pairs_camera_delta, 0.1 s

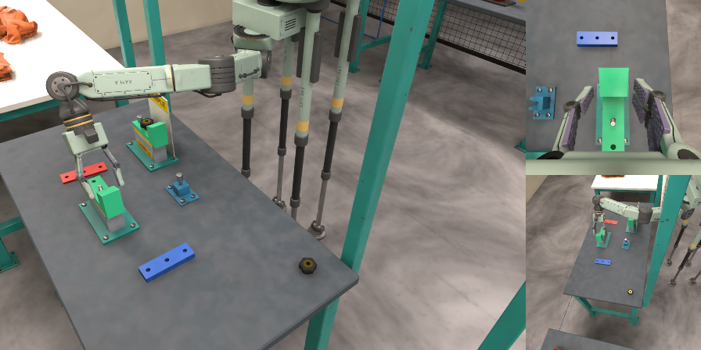R -387 25 1024, 28 93 25, -78 37 -50, 64. Base. Camera 1632, 3 -77 -63

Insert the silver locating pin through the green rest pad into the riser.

position x=+4 y=-33 z=+0 rotation rx=+0.3 ry=-3.0 rz=+6.1 grip=-24 | base forward=+0 left=+0 turn_left=+0.0
